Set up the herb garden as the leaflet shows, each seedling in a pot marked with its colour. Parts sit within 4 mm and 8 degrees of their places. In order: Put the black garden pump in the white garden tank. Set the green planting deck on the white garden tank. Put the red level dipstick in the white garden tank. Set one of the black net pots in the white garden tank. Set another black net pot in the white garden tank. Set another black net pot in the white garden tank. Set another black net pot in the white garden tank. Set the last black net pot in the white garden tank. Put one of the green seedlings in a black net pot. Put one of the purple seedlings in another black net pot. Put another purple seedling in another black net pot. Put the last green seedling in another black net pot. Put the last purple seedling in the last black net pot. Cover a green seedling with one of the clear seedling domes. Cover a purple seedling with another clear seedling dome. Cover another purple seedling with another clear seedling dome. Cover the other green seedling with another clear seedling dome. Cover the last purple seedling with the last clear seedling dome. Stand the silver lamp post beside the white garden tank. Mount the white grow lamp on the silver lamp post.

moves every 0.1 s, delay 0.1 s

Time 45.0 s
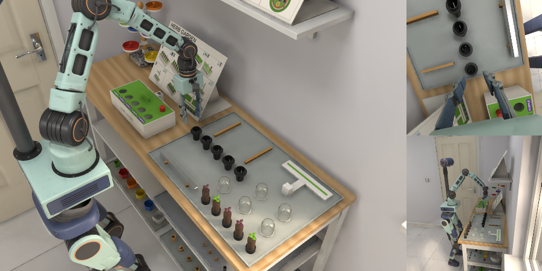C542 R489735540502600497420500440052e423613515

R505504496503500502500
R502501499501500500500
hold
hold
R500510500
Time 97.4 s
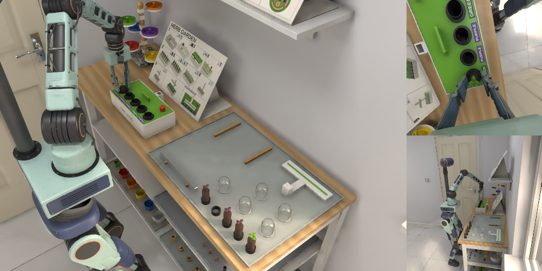C542 R408737599500600500420500440040e394618528

hold
R500487500
R501475498
R507468488
R515470477
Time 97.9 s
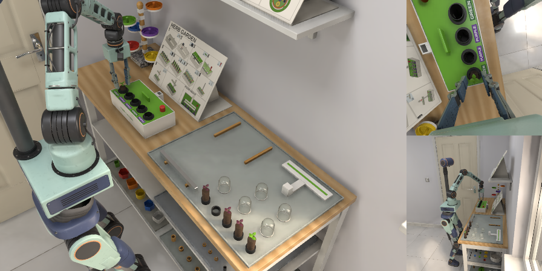C542 R409730598500600500420500440040e394613523

R523478465
R528489457500500500503
R530495454
R529497455
R530498454
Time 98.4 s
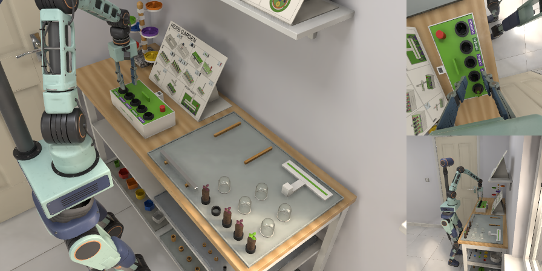C542 R424721575500600501420500440043e399602506

R530499454
R530500454
R530500454
R530501455
R529501455499500500503
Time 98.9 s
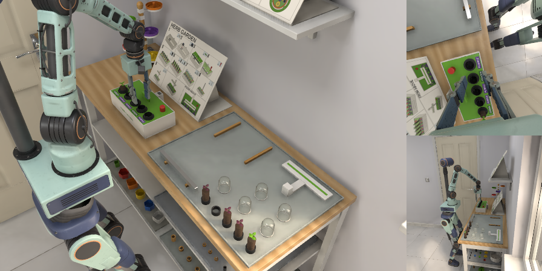C542 R441721549500600501420500440043e404597492

R529501455
R530502454
R530503454
R530503454500500500500
R530503455
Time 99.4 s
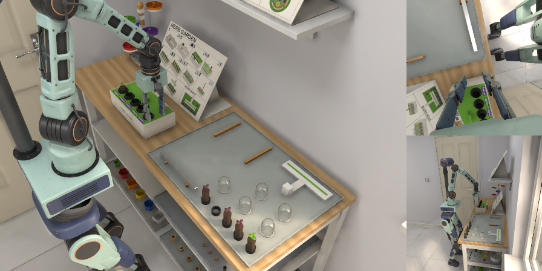C542 R456722527500600500420500440046e407595482

R530503454
R530503455
R530504455
R530504454
R530505454
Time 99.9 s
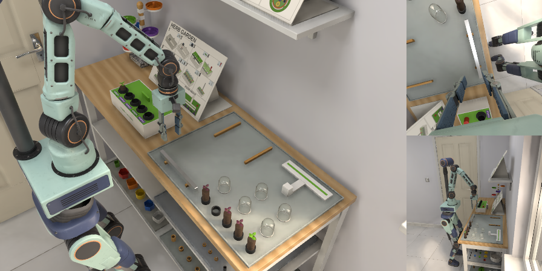C542 R475724499499600501420500440046e413596481

R530505455
R530506454
R530506454e525509506
R529506455
R529507457
